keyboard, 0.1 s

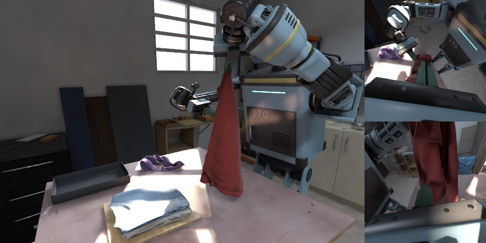R 141 151 764, 69 34 -64, -67 -1 -74, 0. L 161 -33 681, 6 67 74, 100 -1 -8, 3. Base. Camera 1330, 0 22 98, 100 2 0

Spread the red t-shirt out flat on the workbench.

R> a1 w1 L> x1
